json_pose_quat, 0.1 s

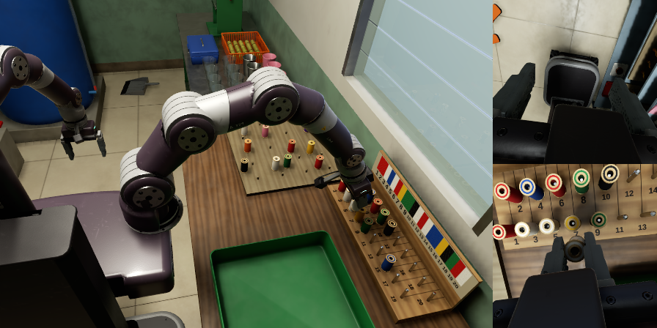R 91 -745 137, 3 -42 -91, -100 -6 -1, 24. L 514 51 55, 0 0 -100, 0 -100 0, 94. Base. Camera -461 -263 862, 71 -18 -68, -21 -98 5
{"right": {"position": [0.091, -0.745, 0.137], "rotation": [0.143, 0.710, -0.672, 0.158], "gripper": 0.024}, "left": {"position": [0.514, 0.051, 0.055], "rotation": [0.000, -1.000, 0.000, 0.001], "gripper": 0.094}, "base": [0.000, 0.000, 0.000]}

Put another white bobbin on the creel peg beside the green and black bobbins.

{"right": {"position": [0.045, -0.762, 0.133], "rotation": [0.153, 0.680, -0.701, 0.148], "gripper": 0.021}, "left": {"rotation": [0.000, -1.000, 0.000, 0.000]}}
